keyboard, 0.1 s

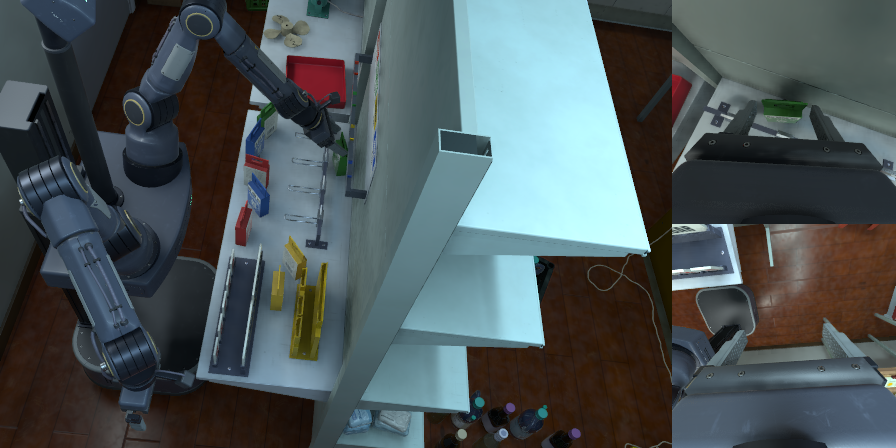R -210 1213 361, 0 100 0, -7 0 -100, 110. L 182 1310 1132, 66 74 14, 20 0 -98, 77. Base. Camera 1436, 11 83 54, 99 -13 0

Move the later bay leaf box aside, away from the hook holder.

L> d4 f4 w1 x3
